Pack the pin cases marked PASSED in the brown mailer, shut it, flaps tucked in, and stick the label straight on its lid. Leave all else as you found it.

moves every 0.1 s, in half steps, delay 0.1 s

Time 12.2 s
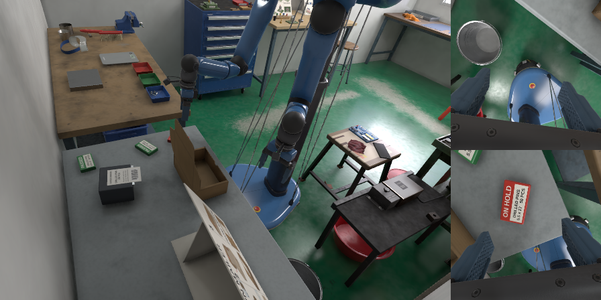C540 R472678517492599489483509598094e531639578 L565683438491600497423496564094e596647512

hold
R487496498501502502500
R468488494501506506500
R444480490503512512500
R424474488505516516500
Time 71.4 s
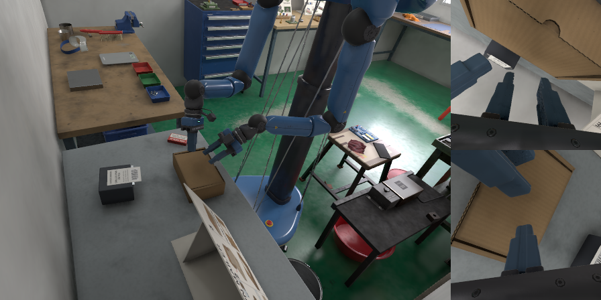C540 R486680459503589454450462422000e533643547 L497678446423553464559538429048e620647482

R486494537497542474500 L414496475539478512500
R485494535497542474500 L416498476541478511500
R483494534497540474500 L419500479541478511500
R484492532496538472500 L424500480538478510500
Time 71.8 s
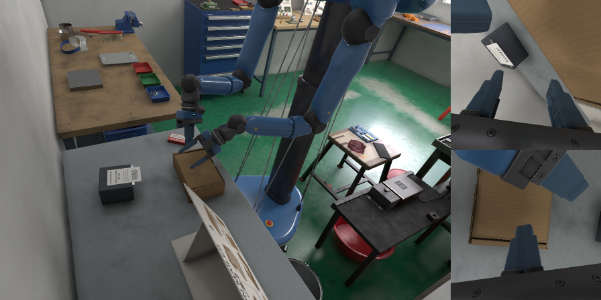C540 R482678467506587450421473444000e534644552 L478678440424556468564563456060e600646478

R486492531494538473500 L426500482538480510500
R488490530494538473500 L429500485539480512500
R492490529495534474500 L432500486539478512500
R496492528495528476500 L434500488539478512500
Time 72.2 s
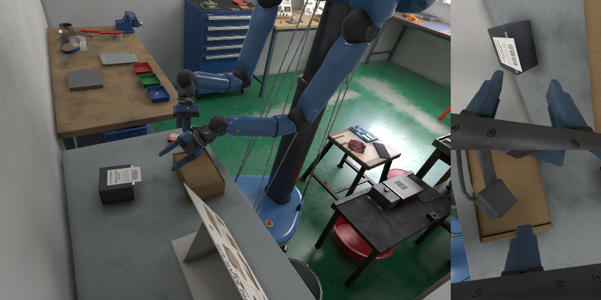C540 R479676474509583445405490470000e535645556 L461678436424558472563577488060e584642473

R498494523497522482500 L442502487534480511500
R501496516499514488500 L451502489529484508500
R502498508498506494500 L464500491523488506500
R501498502499502498500 L476498494514492504500
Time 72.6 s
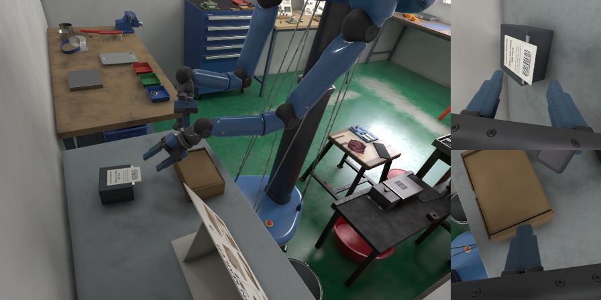C540 R479675478511581442402500481000e536645558 L450679434423559476557581514060e572636469

L489500497507496502500
hold
hold
L501498502
hold
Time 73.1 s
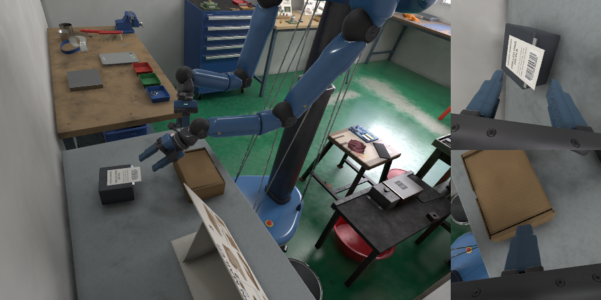C540 R479675478511581442402500482000e536645558 L448679433423559476556581517060e570635469

hold
L501500502
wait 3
L486510496
L471522492
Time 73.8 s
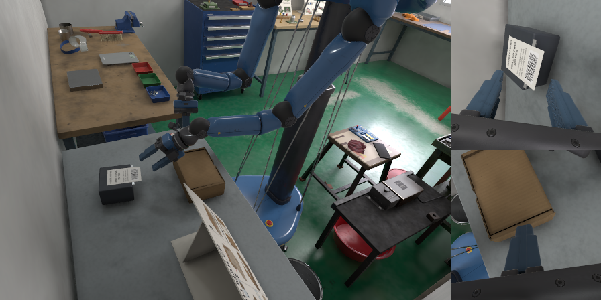C540 R479675478511581442402500482000e536645558 L448679433423559476556581517060e569634468

L461526488
L461528488
L466526489
L473520491
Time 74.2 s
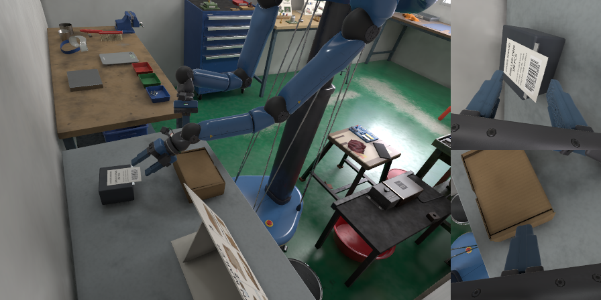C540 R479675478511581442402500482000e536645558 L440685431423559476556581517060e557626465

L486510496
hold
hold
L500498500500500500460
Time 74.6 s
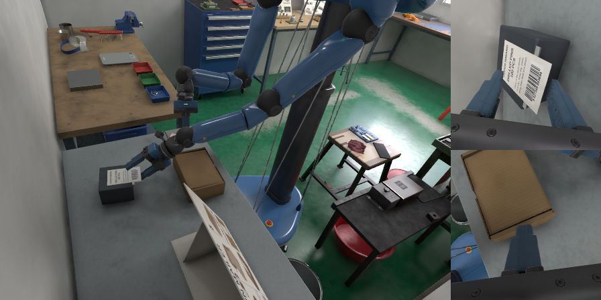C540 R479675478511581442402500482000e536645558 L437688430423559476556581517060e554622464

L500498500500500500460
L500500500500500500460
hold
L500498500500500500460
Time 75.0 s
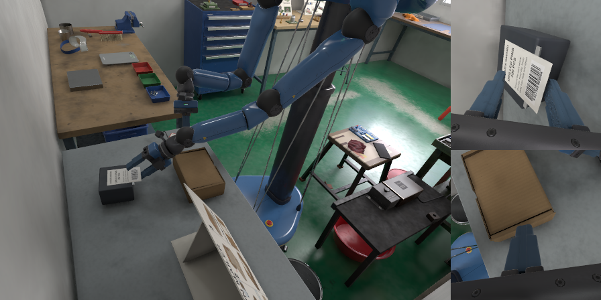C540 R479675478511581442402500482000e536645558 L437688430423559476556581517042e554623464

L496492499501500502465
hold
hold
L500500500
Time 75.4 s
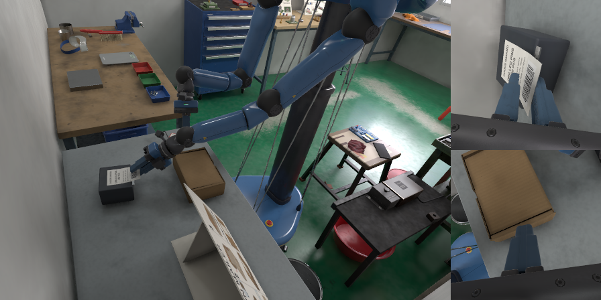C540 R479675478511581442402500482000e536645558 L437687430423559476556581518017e554622464

hold
hold
hold
hold
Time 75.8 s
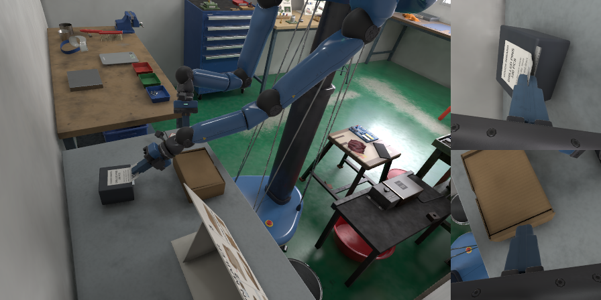C540 R479675478511581442402500482000e536645558 L437687430423559476556581518000e553622464

hold
L504482501
L511462503
L521454507
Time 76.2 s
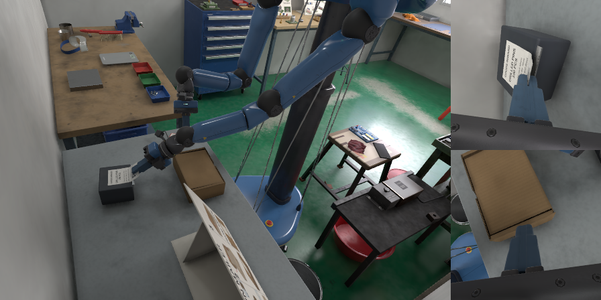C540 R479675478511581442402500482000e536645558 L438685430423559476556581518000e557626465

L523448508
L527444509
L534442511
L551456519499498502500
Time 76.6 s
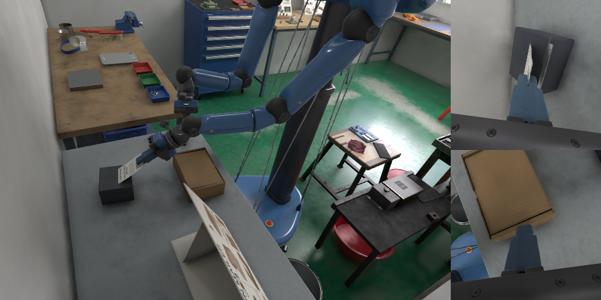C540 R479675478511581442402500482000e536645558 L444673432423559476556581518000e567633468

L567474524499496502500
L580492531499494504500
L590502537497492505500
L593508540497492505500
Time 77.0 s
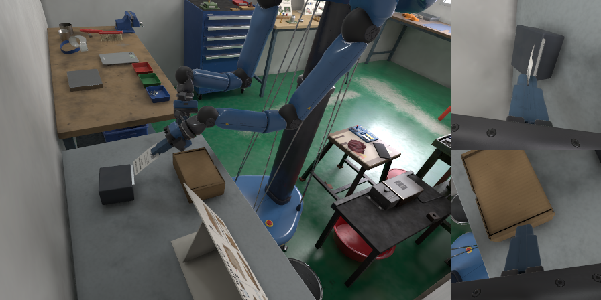C540 R479675478511581442402500482000e536645558 L459668438422557473554582519000e585642474

L591510541498492507500
L592510538498492507500
R501500498 L590508539498492507500
R504504484 L581508535497492505500
